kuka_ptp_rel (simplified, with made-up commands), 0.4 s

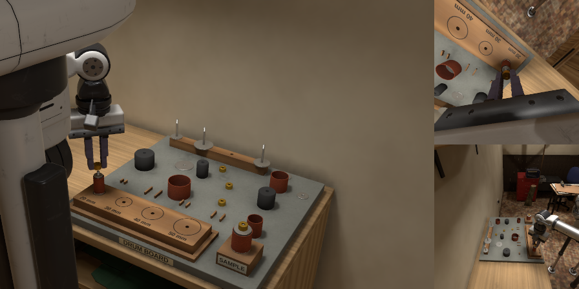R joints -93 97 84 138 81 89 84, 535 125 929, 0 0 -100, -77 64 0, 16. Torso joints 628. Base. Camera -163 -486 1455, 80 38 -46, 46 -89 7

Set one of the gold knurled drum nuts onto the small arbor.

PTP_REL {A1 0.76, A2 -2.56, A3 -0.92, A4 -0.02, A5 1.08, A6 2.72, A7 46.67}
GRIP(9.9)
